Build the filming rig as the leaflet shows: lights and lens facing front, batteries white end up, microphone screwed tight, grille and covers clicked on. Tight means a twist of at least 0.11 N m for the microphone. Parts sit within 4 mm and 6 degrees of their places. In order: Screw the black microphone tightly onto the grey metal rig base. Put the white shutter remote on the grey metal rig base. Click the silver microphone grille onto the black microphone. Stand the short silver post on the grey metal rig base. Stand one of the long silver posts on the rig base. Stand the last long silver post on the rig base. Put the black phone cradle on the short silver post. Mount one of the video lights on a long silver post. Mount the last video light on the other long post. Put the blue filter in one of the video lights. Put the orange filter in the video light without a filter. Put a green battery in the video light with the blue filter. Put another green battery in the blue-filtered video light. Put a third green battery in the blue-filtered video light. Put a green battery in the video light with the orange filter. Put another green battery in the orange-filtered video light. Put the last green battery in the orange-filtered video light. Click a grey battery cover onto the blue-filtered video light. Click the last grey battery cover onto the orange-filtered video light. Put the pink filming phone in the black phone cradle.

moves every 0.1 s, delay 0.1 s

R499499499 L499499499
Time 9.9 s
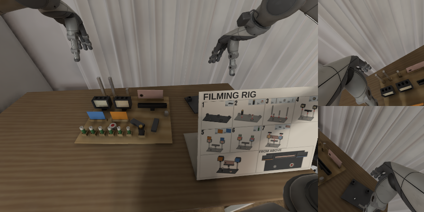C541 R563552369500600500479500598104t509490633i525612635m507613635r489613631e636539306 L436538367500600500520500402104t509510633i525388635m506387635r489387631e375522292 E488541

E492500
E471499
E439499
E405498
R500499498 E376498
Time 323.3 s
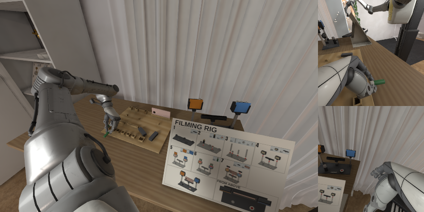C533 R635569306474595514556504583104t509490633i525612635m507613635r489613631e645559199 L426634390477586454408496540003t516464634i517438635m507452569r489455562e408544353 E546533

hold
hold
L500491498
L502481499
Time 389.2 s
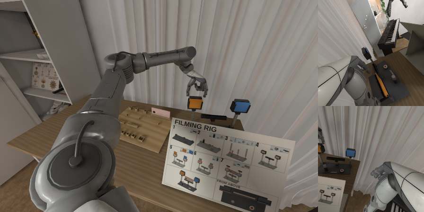C533 R635569306474595514556504583104t509490633i525612635m507613635r489613631e644559199 L558587414499599489401500511053t511497634i516402635m507453580r489457571e462536373 E546533

hold
Lt500497500i500505500
L500499498t501494500i500508500
Lt501491500
Lt502490500i501506500
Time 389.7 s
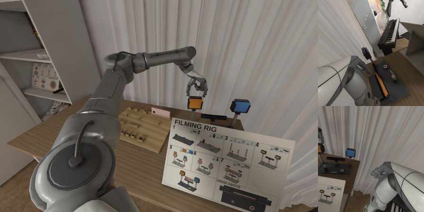C533 R635569306474595514556504583104t509490633i525612635m507613635r489613631e644559199 L558587414499599488401500511046t511493634i516408635m507453580r489457571e462536373 E546533

Lt501496500i501506500
Lt500497500i500504500
Lt500495500i500506500r500500499
Lt500502500i500501500r500499500
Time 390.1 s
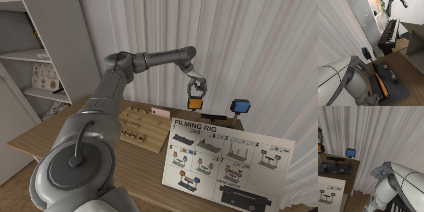C533 R634569306474595514556504583104t509490633i525612635m507613635r489613631e644559199 L558587414499599488401500511036t513486634i516414635m507453580r489457571e462536373 E546533

Lt500499500r500500501
Lt500495500i500506500m500500499r500500499
L500500498t501485498i501515498m500500497r500500497
L500502498t500501500i500497500m500500501r500501500
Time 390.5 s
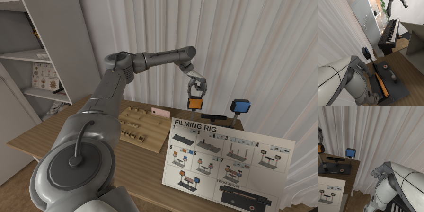C533 R634569306474595514556504583104t509490633i525612635m507613635r489613631e644559199 L558587414499599488401500511029t513482634i517420635m507453579r489456571e462536373 E546533

L500505498m500500502r500500502
L500506498t498509501i499490501r500500502
L499508498i499494501
L499511498t499507500i499493501
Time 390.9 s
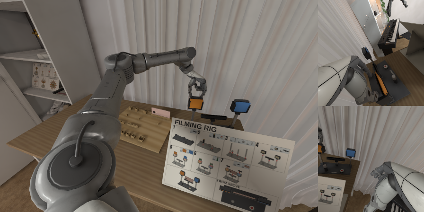C533 R635569306474595514556504583104t509490633i525612635m507613635r489613631e644559200 L558587415499599489401501511029t513481634i517419635m507453580r489457572e463537374 E546533

L499513498i499493501
Lt499508501i500492501
L499510498i499491501
L499508498t498509501
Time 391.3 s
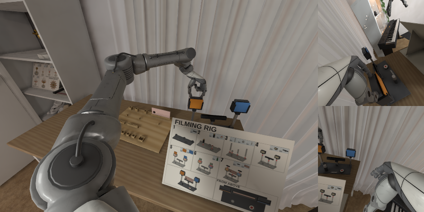C533 R635569306474595514556504583104t509490633i525612635m507613635r489613631e644560200 L558588415500599489401501511029t514481633i517418635m507453580r489457572e463537374 E546533

L500506498t498510501i499490501
L500504498t498511501i499490501
L499501498i499490500
L499499498t499506500i500496500
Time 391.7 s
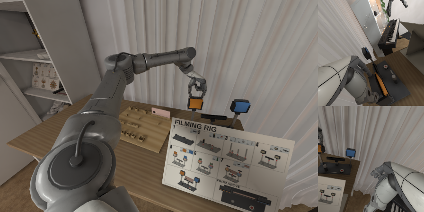C533 R635569306474595514556504583104t509490633i525612635m507613635r489613631e644559200 L558588415499599488401500511042t512489635i515409636m507453580r489457572e463537374 E546533

Lt500500499i501504500
Lt500498500i501507500
Lt501496500
Lt501494500
